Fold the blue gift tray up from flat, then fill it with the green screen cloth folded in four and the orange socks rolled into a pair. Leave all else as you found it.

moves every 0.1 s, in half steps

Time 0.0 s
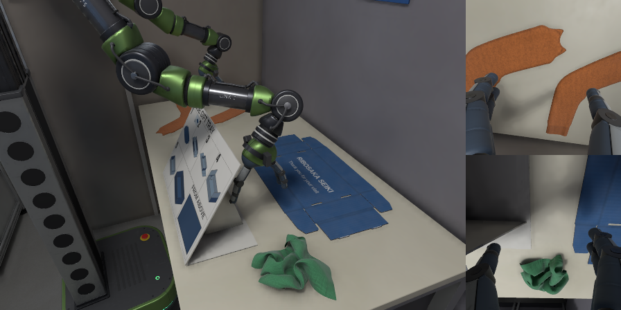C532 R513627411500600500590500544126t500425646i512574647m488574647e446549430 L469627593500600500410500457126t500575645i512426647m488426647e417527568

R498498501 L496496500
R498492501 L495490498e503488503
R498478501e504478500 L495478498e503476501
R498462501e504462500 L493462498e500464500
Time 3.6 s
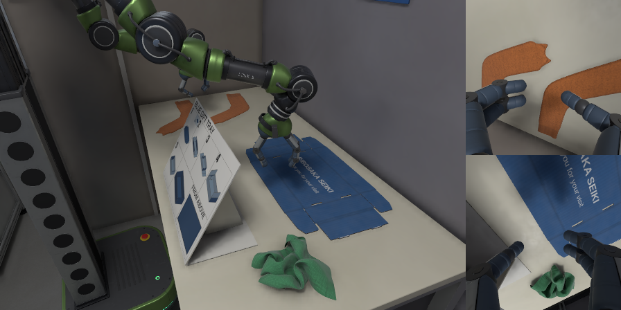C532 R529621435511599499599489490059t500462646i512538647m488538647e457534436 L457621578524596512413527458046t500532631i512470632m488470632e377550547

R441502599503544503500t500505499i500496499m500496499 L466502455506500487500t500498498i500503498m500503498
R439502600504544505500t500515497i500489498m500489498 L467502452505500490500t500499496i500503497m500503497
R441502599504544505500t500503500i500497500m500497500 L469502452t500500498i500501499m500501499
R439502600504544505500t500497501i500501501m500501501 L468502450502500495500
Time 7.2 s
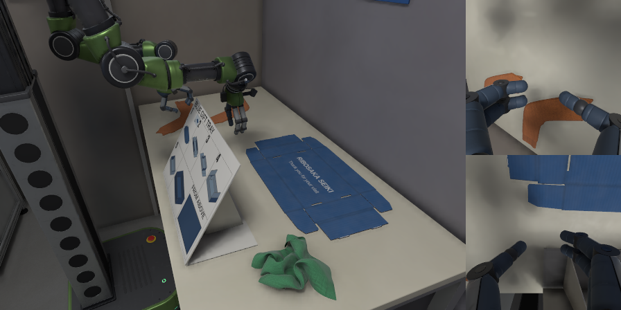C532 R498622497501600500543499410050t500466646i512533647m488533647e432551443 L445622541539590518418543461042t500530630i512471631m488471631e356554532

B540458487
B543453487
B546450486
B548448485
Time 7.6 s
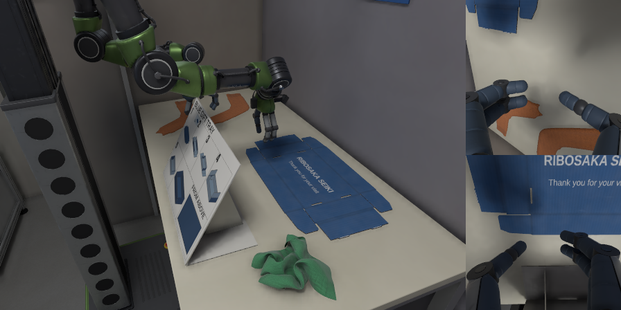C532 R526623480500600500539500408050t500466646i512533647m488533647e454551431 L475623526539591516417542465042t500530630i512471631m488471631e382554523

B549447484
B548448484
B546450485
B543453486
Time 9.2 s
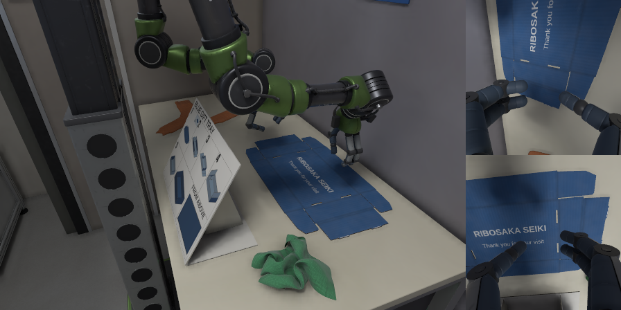C532 R577623443500600500531500405050t500466646i512533647m488533647e502551400 L530622494540591513414542472042t500530630i512471631m488471631e437554499

hold
hold
hold
hold
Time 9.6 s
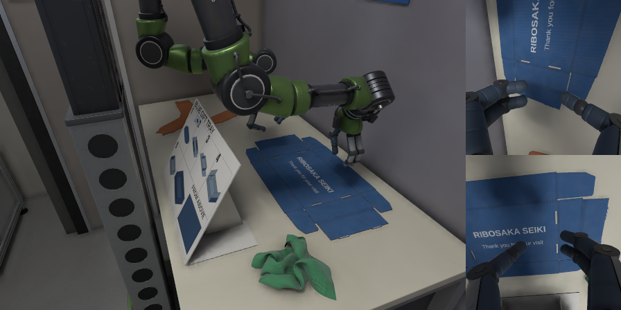C532 R577623443500600500531500405050t500466646i512533647m488533647e502551400 L530622494540591513414542472042t500530630i512471631m488471631e437554499

hold
hold
hold
E512501
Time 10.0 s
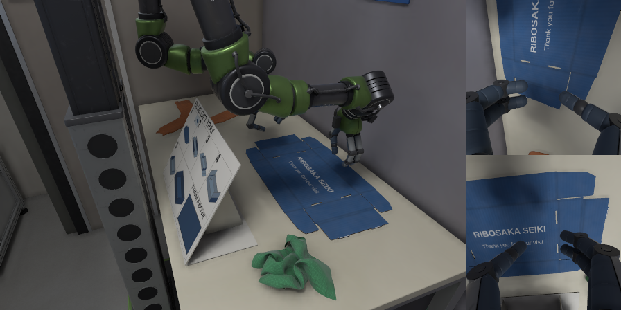C532 R577623443500600500531500405050t500466646i512533647m488533647e502551400 L530623494540591513414542472042t500530630i512471631m488471631e437554499

E538503
E573506
E604509
E621510
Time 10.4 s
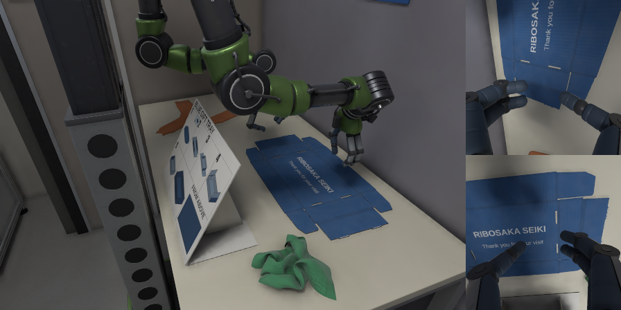C532 R577623443500600500531500405050t500466646i512533647m488533647e502551400 L530622494540591513414542472042t500530630i512471631m488471631e437554499

E619510
E598508
E562505
hold
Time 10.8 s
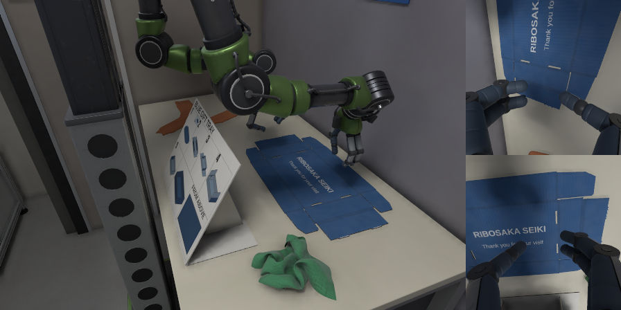C532 R577623443500600500531500405050t500466646i512533647m488533647e502551400 L530623494540591513414542472042t500530630i512471631m488471631e437554499

hold
hold
hold
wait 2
R498502502t500496500i500504500m500504500 L497502495500500502500
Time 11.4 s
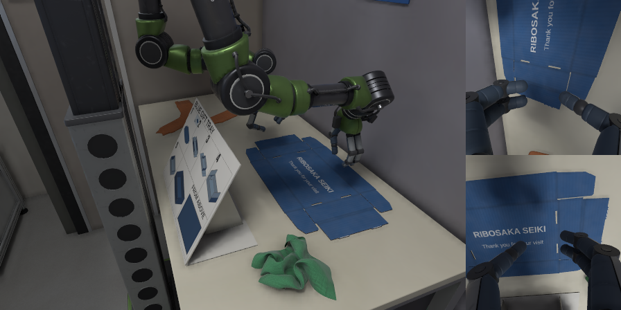C532 R577623443500600500531500405050t500466646i512533647m488533647e502551400 L530622494540591513414542472042t500530630i512471631m488471631e437554499

R497506503t500488500i500513500m500513500 L496506489499500504500
R496516509t500480500i500520500m500520500 L494516478498500508500
R495524513t500475500i500525500m500525500 L493524468496500509500
R494532517t500475500i500523500m500523500 L490532461496500511500
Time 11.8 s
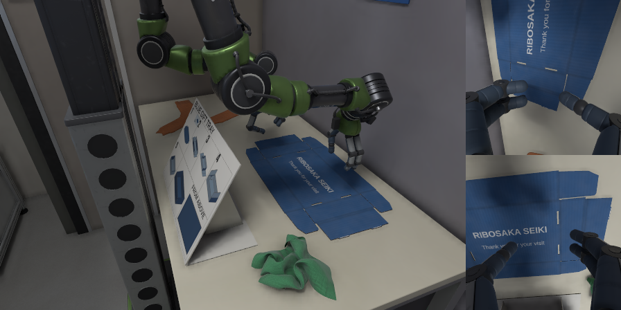C532 R577625444500600500531500405087t500447646i512551647m488551647e502551401 L529625491537592512413539472042t500530630i512471631m488471631e439554499

R496534520t500484500i500516500m500516500 L489534457495500513500
R496536520t500489499i500511499m500511499 L487536454495500515500
R496536520i500506499m500506499 L489536455495500515500
R494536519 L490536453495500515500
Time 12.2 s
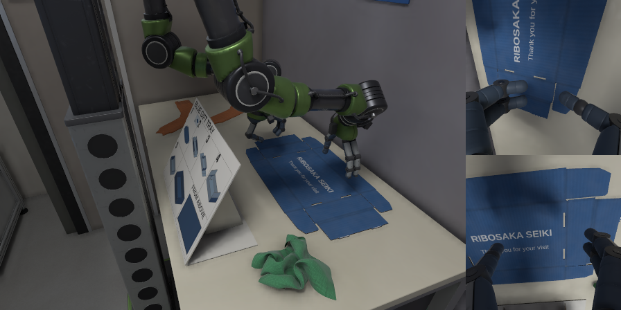C532 R577631447500600500531500405122t500429646i512569647m488569647e504550402 L528630484531595510410532471042t500530630i512471631m488471631e443554498

R494536519 L489536455495500515500
R494536519 L490536453495502515500
R494538517 L489538457495500515500
R495538515 L488540461495500515500
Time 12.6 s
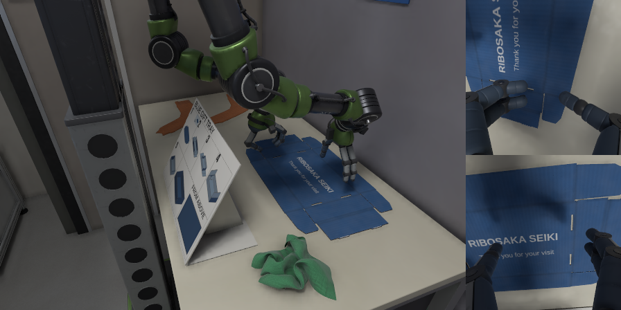C532 R576636450500600500531500405124t500428645i512570646m488570646e506549404 L526636477523597508408524470042t500530630i512471631m488471631e449554497

R495538513 L487542466495500513500
R496538511 L485546472
R496538509 L484548478
R495540505 L483550484
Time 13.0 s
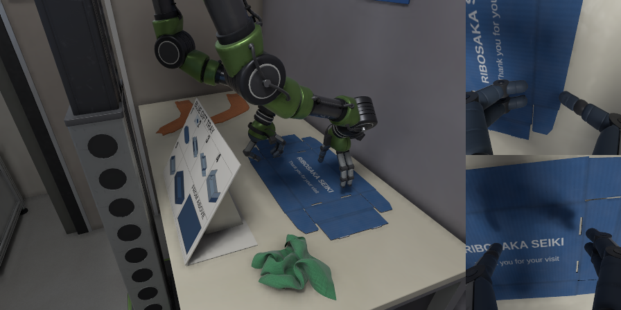C532 R576643452500600500531500405124t500428645i512570646m488570646e510548406 L524643472517598506406518470041t500530630i512471631m488471631e454554495

R497538503 L482550490
R498530502 L485542493
R498522502 L489530496
L494518499
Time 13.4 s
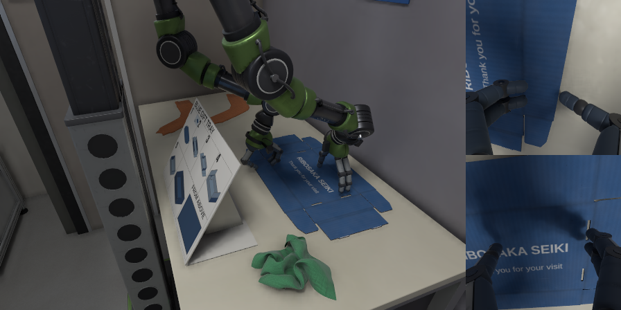C532 R576648453500600500531500405124t500428645i512570646m488570646e513546408 L522650471517598506406518470041t500530630i512471631m488471631e455553495

L496508499
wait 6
L500500500
hold
hold
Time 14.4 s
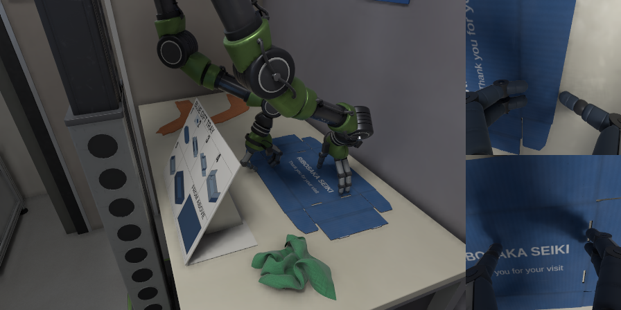C532 R575649453500600500531500405124t500428645i512570646m488570646e514546408 L522652471517598506406518470041t500530630i512471631m488471631e456553495

hold
R498500500
R498504500
R498508500
R498512500
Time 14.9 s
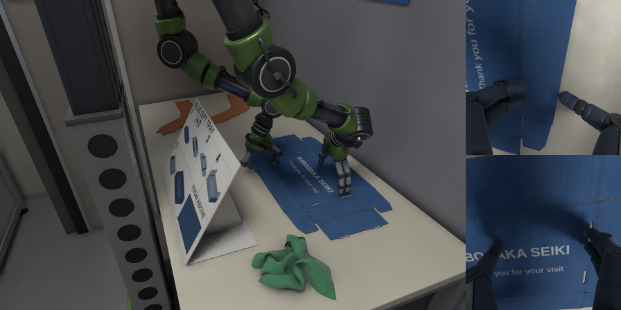C532 R575650453500600500531500405124t500428645i512570646m488570646e514545408 L522652471517598506406518470041t500530630i512471631m488471631e456553495

R498512500
R498514500
R498514500
R498514500
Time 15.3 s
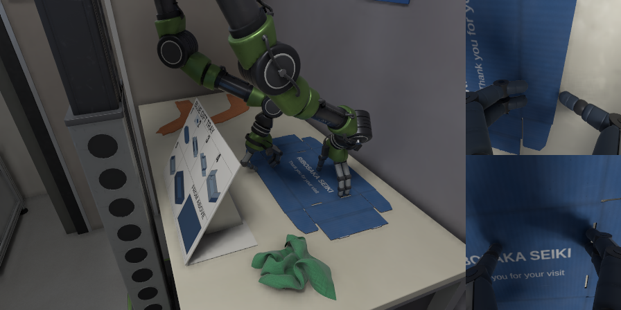C532 R576652453500600500531500405125t500428645i512570646m488571646e517544409 L522652471517598506406518470041t500530630i512471631m488471631e456553495

R498514500
hold
R498510498502500500500
R498508498m500499501
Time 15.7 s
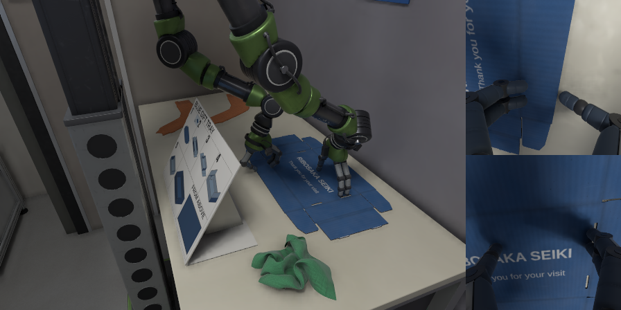C532 R576652453500600500531500405126t500428645i512571646m488571646e519543410 L522651471517598506406518470041t500530630i512471631m488471631e456553495

Ri500499501
Rt500500501
R497508497
Rm500498502
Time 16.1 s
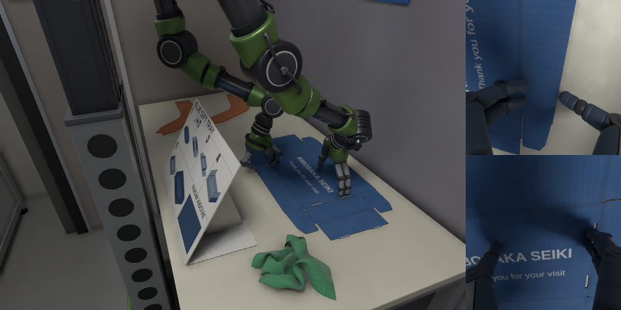C532 R576652453500600500530500405126t500428646i512571647m488571646e518543410 L522652471517598506406518470041t500530630i512471631m488471631e456553495

R497508497
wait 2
Rt500503501i500496501m500497501
R497508497t500507502i500493502m500494502
Rt500510503i500492503m500492502 L500500500
Ri500493502 L500502500
Rt500508502m500493502
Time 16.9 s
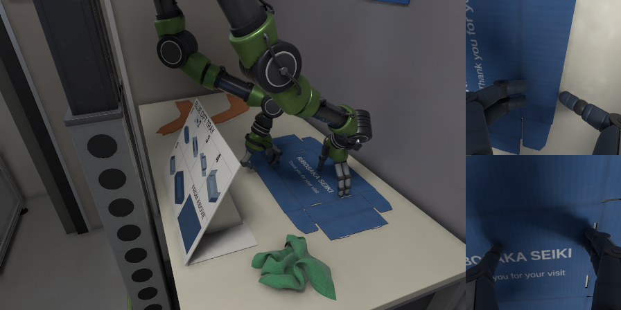C532 R576652453500600500531500405123t500430646i512570647m488571647e518544410 L522652471517598506406518470041t500530630i512471631m488471631e456553495

Rt500507502i500494502 L498502500
R497508497t500506502m500494502 L498502500
Rt500504501i500495501 L498502500
Ri500496501m500495501 L498504500
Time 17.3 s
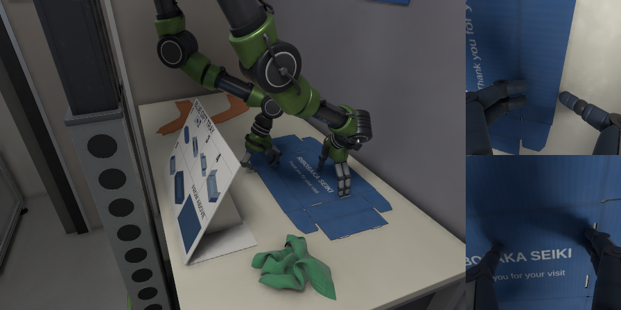C532 R576652453500600500530500405123t500430646i512569647m488571647e518544409 L522652471517598506406518470041t500530630i512471631m488471631e456553495

Rt500503501m500496501
Ri500497501
Rt500502501i500498501m500497501 L500502500
hold
Rt500501500i500499500
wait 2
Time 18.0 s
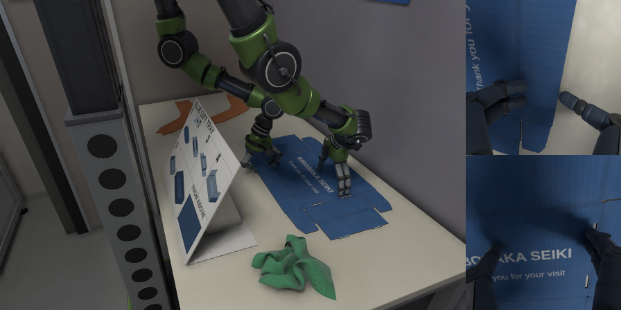C532 R576652453500600500530500405124t500430646i512570647m488571647e518544409 L522653471517598506406518470041t500530630i512471631m488471631e456553494

hold
Rm500498500
Rt500501500i500499500 L498502500
hold
Rt500500501i500500501 L498504500
R497508497m500499501
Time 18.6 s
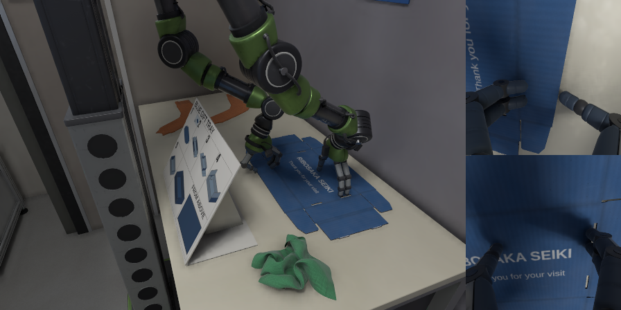C532 R576652453500600500530500405124t500429646i512570647m488571646e518544409 L522653471517598506406518470041t500530630i512471631m488471631e457553494

L500504500
hold
Rt500502500i500498500m500497501 L500504500
Rt500505501i500496501m500495502 L500504500
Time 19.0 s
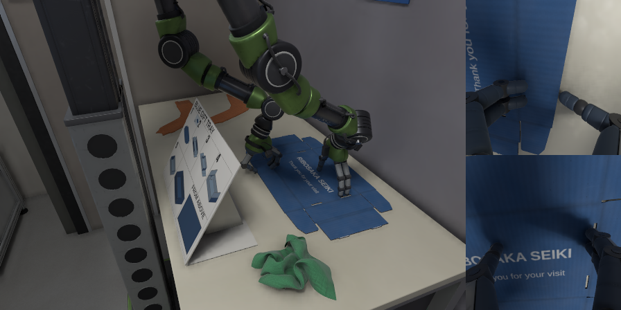C532 R576652453500600500530500405124t500430646i512570647m488571646e518544409 L522654471517598506406518470041t500530630i512471631m488471631e457553494

Rt500506501i500495501m500494502
R497508497t500504501i500497501m500495502 L500504500
Rt500503501i500498501m500496501
Rt500502501m500497501 L500504500
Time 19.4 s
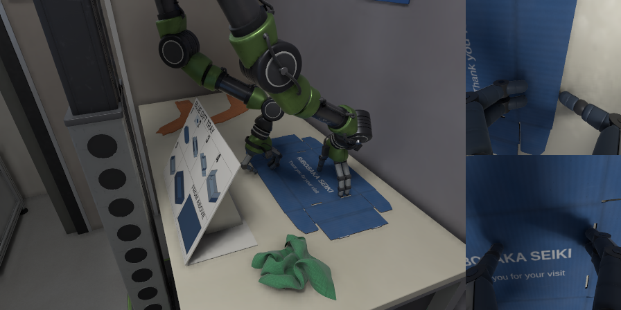C532 R576652453500600500530500405123t500430646i512570647m488571646e518544410 L522654471517598506406518470041t500530630i512471631m488471631e457553494

Rt500501501i500499501
Rt500501500i500499500m500498501
Rt500501500
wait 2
Rt500500501i500500501
Rm500499500
L502502500
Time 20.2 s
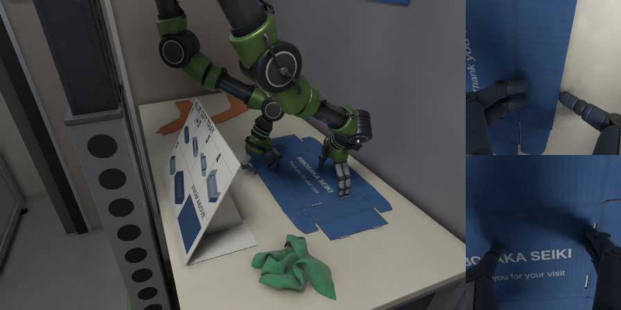C532 R576652453500600500530500405124t500429646i512570647m488571646e518544410 L522655471517598505406518470041t500529629i512471631m488471631e458553494

Rt500501500i500499500m500498501 L504502501
Rt500503500i500497500m500496501
Rt500504501m500496502 L504502501
L504502501
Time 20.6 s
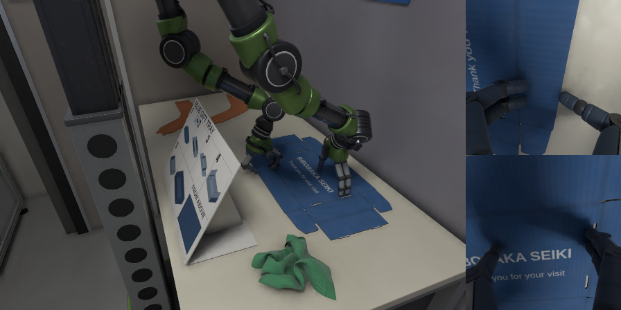C532 R576652453500600500530500405124t500429646i512570647m488571646e518544410 L522655471517598505406518470041t500529629i512471631m488471631e458553494

Rt500502501i500498501m500497501 L506502501t500500501
Ri500499501
Rt500501501m500498501 L506502501
Rt500501500i500499500
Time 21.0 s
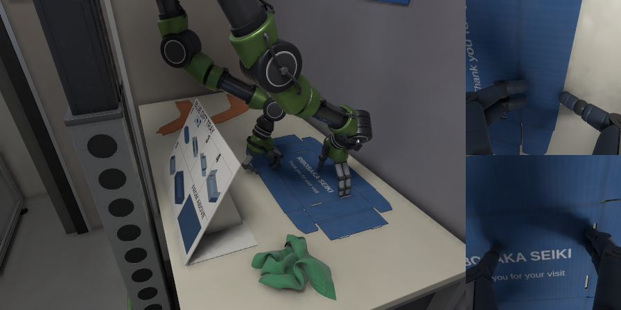C532 R576652453500600500530500405124t500429646i512570647m488571646e518543410 L523655471517598505406517470041t500529629i512471631m488471631e459553494

L506502501
L505502503
hold
L505502503
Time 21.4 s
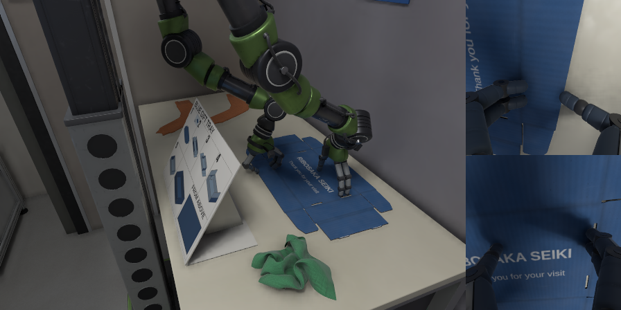C532 R576652453500600500530500405124t500429645i512570646m488571646e518543410 L524654472516599505406517470042t500530630i512471631m488471631e459553494

Rt500500501m500499500
Lt500498500
Ri500500501
R495510497
hold
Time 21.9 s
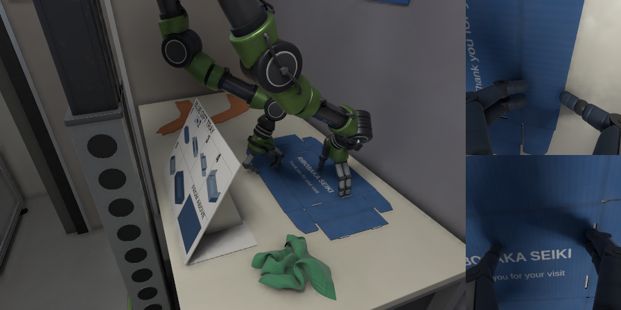C532 R576652453500600500530500405125t500429646i512571647m488571646e518543410 L524654472516599505406517470042t500530630i512471631m488471631e460553494

Rt500502500i500498500m500497501
Rt500503501i500497501m500496502 Lt500497500
R495508497t500504501
Rt500503501 L504502501
Rt500502500i500498500m500497501 L502500500t500497500
R495510497 L502498500
Rt500501500 L502496500
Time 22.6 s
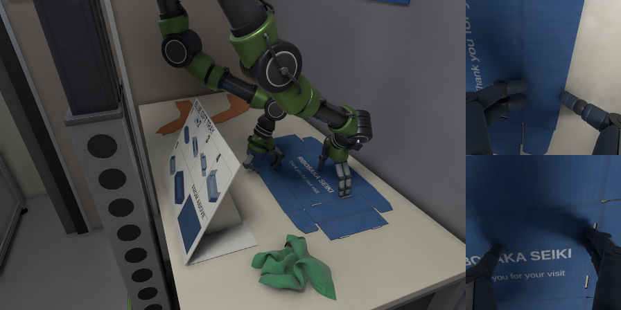C532 R576652453500600500530500405124t500430646i512570646m488571646e518543410 L524654472516598505406517470041t500529630i512471631m488471631e460553494

Ri500499501m500498501 L502494500
Rt500501501 L502492500
Rt500500501 L502490500t500497499
Ri500499500 L502490500
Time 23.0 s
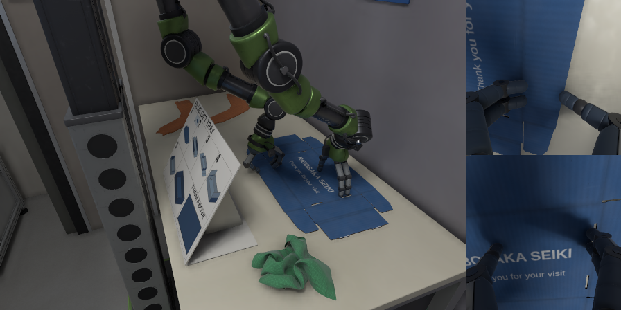C532 R576652453500600500530500405125t500429646i512571647m488571646e518543410 L524653472517598505406518470041t500529630i512471631m488471631e459553494

L502488500
Rt500502500i500498500 L502490500t500500499
Ri500498501m500497501 L502488500t500502500
L504488501
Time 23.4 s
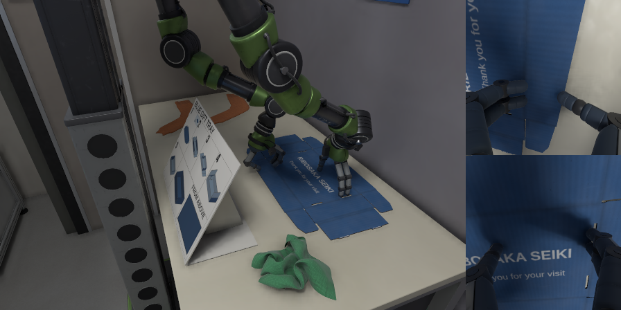C532 R576652453500600500530500405124t500429646i512570646m488571646e518543410 L524652472517598506406518470039t500528629i512471631m488471631e458553494

R495508497
Rt500501501m500498501 L502494500
Ri500499501
Ri500499500
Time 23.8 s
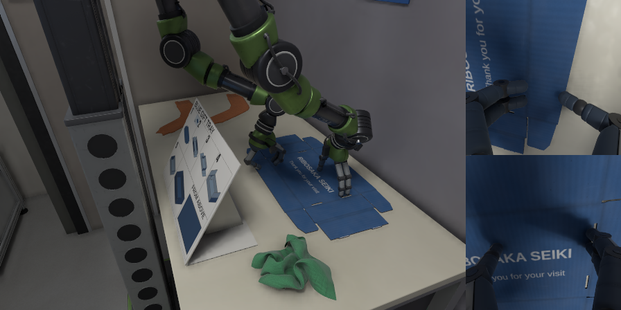C532 R576652453500600500530500405125t500429646i512571647m488571646e518544410 L525650472517598506406518470041t500529629i512471631m488471631e458553494

Rt500501500
hold
Rm500497501
Rm500498501 L499498504500496502500
L498494508500490502500
L497486516497478503500
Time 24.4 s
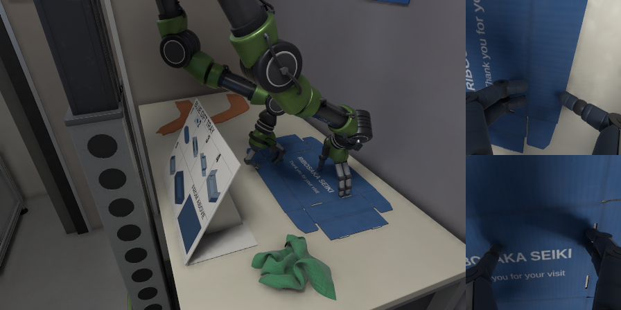C532 R576652453500600500530500405125t500429645i512571646m488572646e518543410 L525650473516599506407517468041t500529629i512471631m488471631e458553494

L495480522497466503500
Rt500500501m500498500 L494476527497458503500
L493474533497452503500
L495472534497450505500
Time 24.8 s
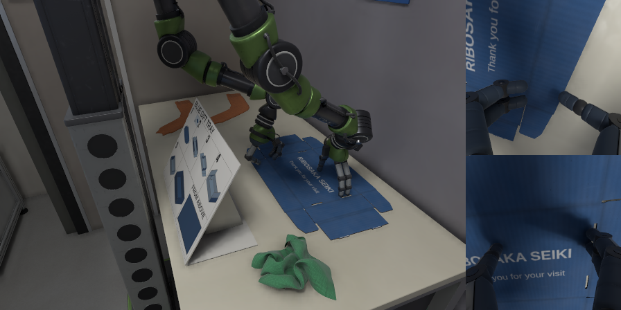C532 R576652453500600500530500405125t500429646i512570646m488571646e518543410 L524647476513599507414515450041t500529629i512471631m488471631e455553496

L494472536497450505500
L494472536497450505500
L493474535497452505500
L493478535497450503500
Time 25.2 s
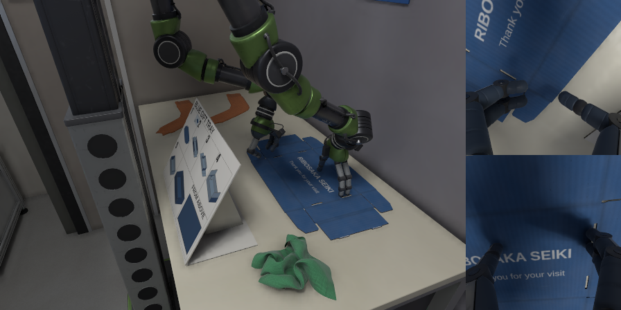C532 R576652453500600500530500405125t500429646i512570646m488571646e518543409 L524643482508599508430511429041t500529629i512471631m488471631e451554497

L489484534497450503500
L486490536496450501500
L482494535496450501500
L482498535496450499500
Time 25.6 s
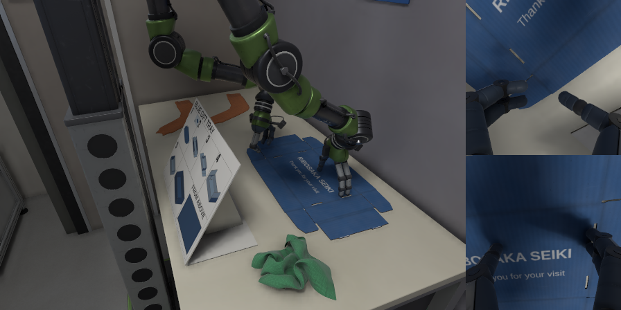C532 R576652453500600500530500405125t500429646i512570646m488571646e518544409 L522641487505600507452509413041t500529629i512471631m488471631e446554498

L482498535496450499500
L482500535496450499500
L480500537496450499500
L480500537496450499500
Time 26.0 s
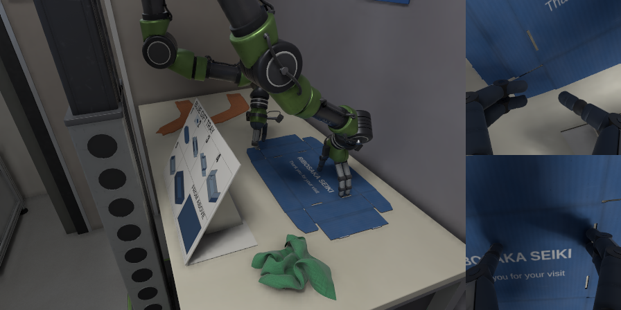C532 R576652453500600500530500405125t500429646i512570646m488571646e518543410 L519640493503600506477507403041t500529629i512471631m488471631e441554497

L480500537498450500500
L480500535498450500500
L480500535498450502500
L480500535496450501500
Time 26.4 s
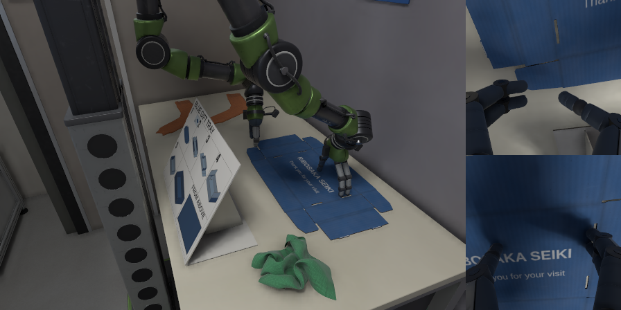C532 R576652453500600500530500405125t500429646i512570646m488571646e518543409 L516641499501600505504505400041t500529629i512471631m488471631e436554496

L482498537496450499500
L482498537496450499500
L480500537496450499500
L480500535496450499500
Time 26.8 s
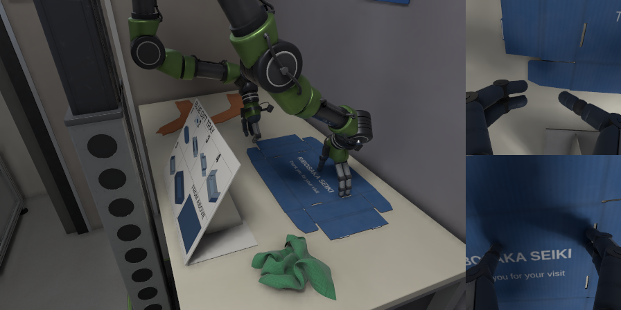C532 R576652453500600500530500405125t500429646i512570646m488571646e518543409 L513640504500600502530502405041t500529629i512471631m488471631e432553493

L480500535498450500500
L479500532498450500500
L479502530498450500500
L475506523497450497500
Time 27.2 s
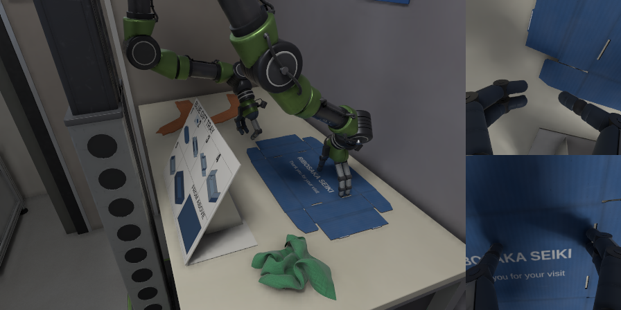C532 R576652453500600500530500405125t500429646i512570646m488572646e518543410 L511640509500600501552501414041t500529629i512471631m488471631e428552490

L473508519497450497500
L471510512497450495500
L470512508499450494500
L468514506499450494500
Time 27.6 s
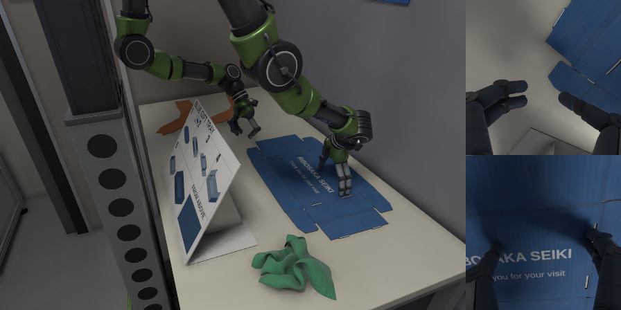C532 R576652453500600500530500405125t500429646i512570646m488572646e518543410 L506642512502600499575498434041t500529629i512471631m488471631e424551486

L466514505499450494500
L466514505499450494500
L468514506499452494500
R495510497 L469514504499452494500
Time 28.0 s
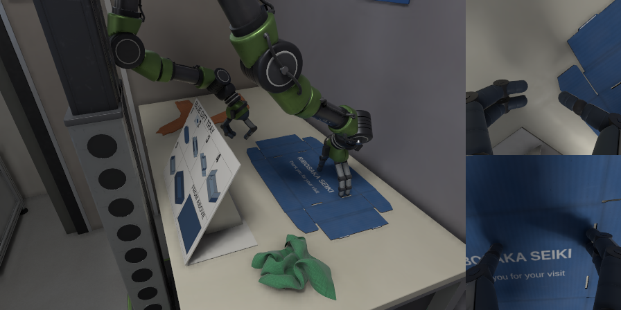C532 R576652453500600500530500405125t500429646i512570646m488571646e518543410 L501644513505600499590495456041t500529629i512471631m488471631e418549481

L469514504499450494500
L469514504499450494500
L466514505499450494500
L468514506499450494500
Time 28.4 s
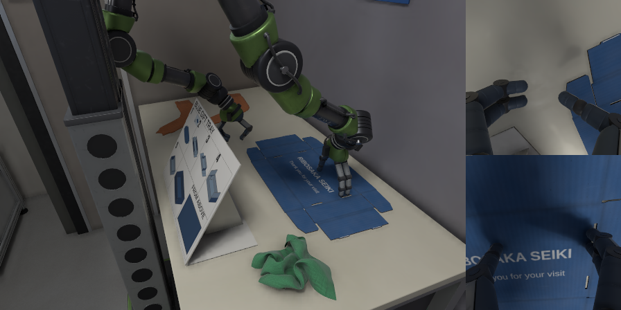C532 R576652453500600500530500405125t500429646i512570646m488571646e519543410 L497646514509600500598491482041t500529629i512471631m488471631e413546478

L466514505499450494500
L471514504499452494500
L471514504499454494500
L477510503499462496500
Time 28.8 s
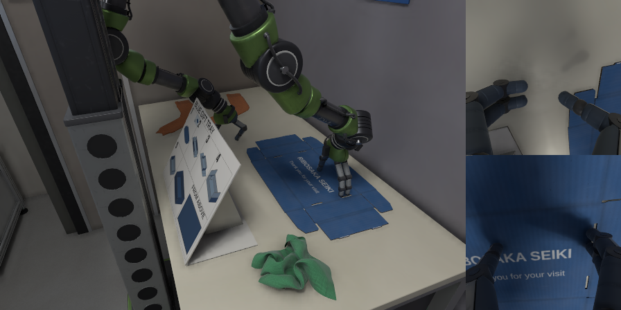C532 R576652453500600500530500405125t500429646i512570646m488571646e519543410 L492649515512599502599488508041t500529629i512471631m488471631e409544476

L483508503499472496500
L489504502
hold
hold
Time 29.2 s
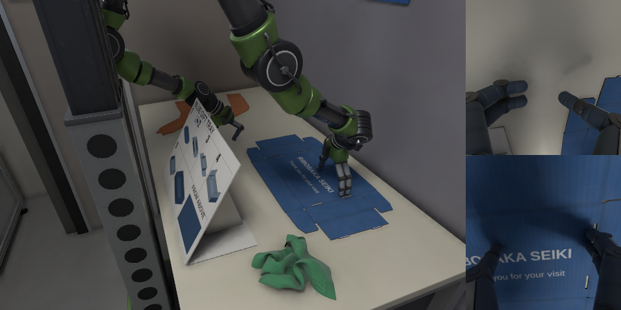C532 R576652453500600500530500405125t500429646i512570646m488571646e519543410 L490650515514599503597486520041t500529629i512471631m488471631e407543475

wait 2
R492508500
R489508504
R483506511
R477506520
